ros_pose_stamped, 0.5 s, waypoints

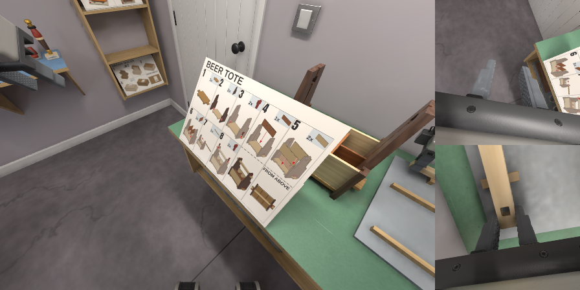R 404 -633 36, -13 -12 -98, -66 75 0, 23. L 391 312 317, 61 11 -78, 18 -98 0, 36. Base. Head 0 49. Camera 118 0 457, 66 0 -75, 0 -100 0
right_pose: {position: {x: 0.4038, y: -0.6326, z: 0.0357}, orientation: {x: 0.353, y: -0.931, z: 0.032, w: 0.082}}
right_gripper: {position: 0.0231}
left_pose: {position: {x: 0.3908, y: 0.3117, z: 0.3172}, orientation: {x: -0.941, y: -0.084, z: -0.327, w: 0.029}}
left_gripper: {position: 0.0358}
base: {forward: 0.0000, left: 0.0000, turn_left: 0.000}
head: {pan: 0.000, tilt: 0.851}

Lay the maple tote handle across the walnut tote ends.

right_pose: {position: {x: 0.4016, y: -0.6310, z: 0.0676}, orientation: {x: 0.350, y: -0.933, z: 0.031, w: 0.082}}
right_gripper: {position: 0.0131}
